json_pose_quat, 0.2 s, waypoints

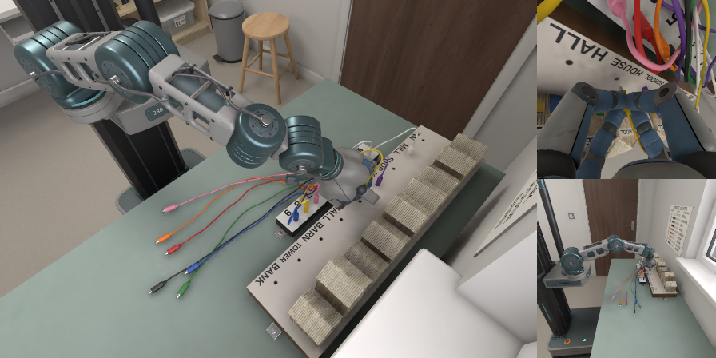R 704 138 829, 26 53 -81, 8 82 57, 7, tips 0 -11 154, 9 0 153, 0 16 157, -15 0 157. Camera 841 -270 1404, -43 41 -80, 74 68 -5
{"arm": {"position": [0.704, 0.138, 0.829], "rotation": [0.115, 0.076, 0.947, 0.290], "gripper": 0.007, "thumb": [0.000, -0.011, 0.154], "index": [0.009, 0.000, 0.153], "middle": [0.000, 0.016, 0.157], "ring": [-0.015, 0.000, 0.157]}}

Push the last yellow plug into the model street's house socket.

{"arm": {"position": [0.704, 0.138, 0.823], "gripper": 0.000, "thumb": [0.000, 0.000, 0.148], "index": [-0.005, 0.000, 0.144], "middle": [0.000, -0.008, 0.143], "ring": [0.008, 0.000, 0.143]}}
